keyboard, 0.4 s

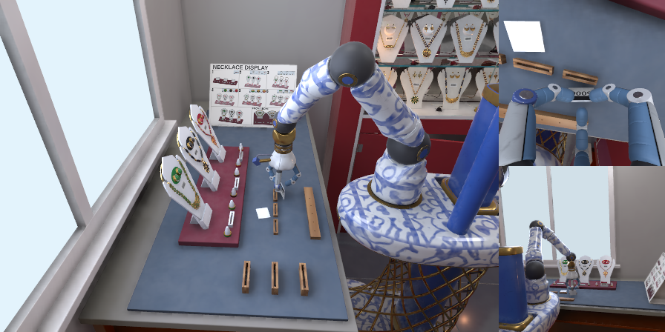R 106 691 922, 0 100 0, 33 0 94, 26, tips 0 -21 133, 18 10 132, -18 11 133. Base. Camera 1602, 0 55 84, 100 1 0

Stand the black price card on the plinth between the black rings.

> f15
